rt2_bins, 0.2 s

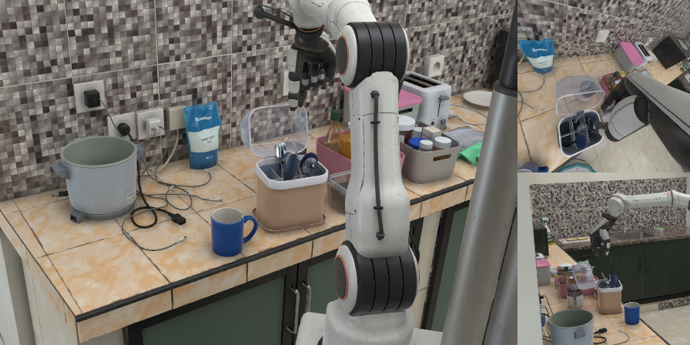R 281 -595 320, 9 16 -98, -16 -97 -17, 18, tips 21 39 177, 21 95 178, 9 62 105, -14 57 94, -30 55 85. Camera 98 855 836, 17 -88 -44, -98 -20 3

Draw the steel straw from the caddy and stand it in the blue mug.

0 129 128 108 125 132 121 243 129 134 126 129 122 126 128 128 125 128 128 125 127 129 126
